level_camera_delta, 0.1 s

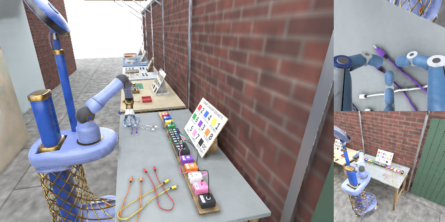R -315 740 1465, 6 82 -56, -10 57 82, 25, tips 0 -20 133, 18 10 132, -18 10 133. Base. Camera 1618, -1 38 92, 100 2 0

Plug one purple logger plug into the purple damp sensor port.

R506510487510502501501t500500500i500500500m500500500 B500500500
